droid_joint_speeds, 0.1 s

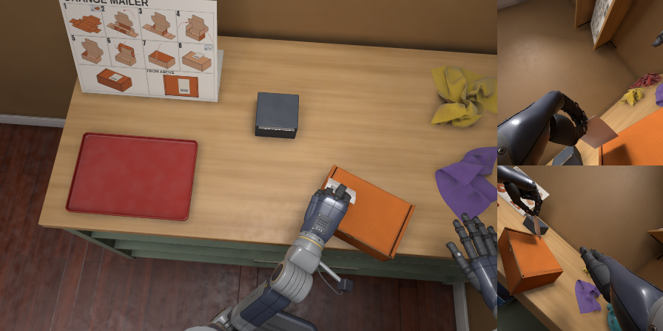R joints 51 37 -24 121 60 -94 -15, 464 -237 1032, 37 21 -91, 79 45 42, 30, tips 55 104 74, 27 143 97, 4 154 102, -17 144 98, -40 123 85. L joints -19 14 -10 128 -24 -59 16, 505 59 1053, 75 -10 -65, -65 9 -76, 0, tips 16 -41 123, 23 -51 125, 7 -52 124, -10 -43 56, -22 -42 50. Torso joints 529. Base. Camera 191 168 1941, 32 12 -94, 37 -93 1

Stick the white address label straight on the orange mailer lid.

[0.00, 0.00, 0.00, 0.00, 0.00, 0.00, 0.00, 0.69, 0.000, 0.000, 0.000, 0.000, 0.000, 0.000, 0.000, 0.000, 0.000, 0.000, 0.000, 0.000, 0.000, 0.000, 0.000, -0.56, 0.05, -0.31, -0.30, -1.04, -0.08, 0.78, 1.00, 0.000, 0.000, 0.000, 0.000, 0.000, 0.000, 0.000, 0.000, 0.000, 0.000, 0.000, 0.000, 0.000, 0.000, 0.000, 0.000, 0.000, 0.000, 0.00]
